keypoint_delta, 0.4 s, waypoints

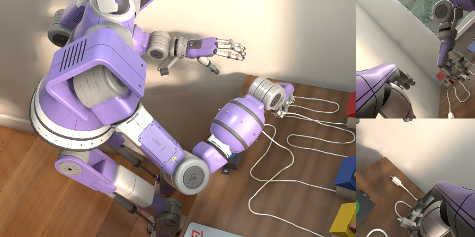R 126 1206 1008, 15 99 -4, 37 -2 93, 6, tips 15 36 124, 24 57 126, 7 56 125, -10 41 58. L -16 1143 1165, 70 71 -1, -69 69 24, 96, tips 15 12 123, 21 -106 124, 4 -106 125, -13 -107 122. Base. Camera 1260, -11 76 64, 99 15 0

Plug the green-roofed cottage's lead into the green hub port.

R441479510567480490561479479t502521492i498489496m498489495r500500499 L500500500i500500500m500500500 B500500500
